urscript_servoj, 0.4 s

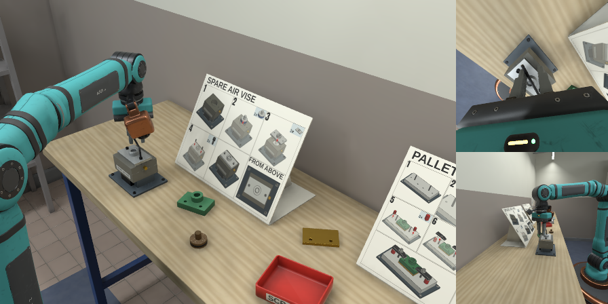R joints -27 0 95 1 85 152, 587 278 1003, -2 1 -100, 82 -57 -2, 23. Camera -73 -764 1678, 61 60 -52, 69 -72 -3
servoj([-0.4759, 0.0023, 1.6630, 0.0176, 1.4849, 2.6551])
rq_move(201)

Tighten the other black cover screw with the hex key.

servoj([-0.4579, -0.0690, 1.7375, 0.0764, 1.3983, 2.2886])
rq_move(208)
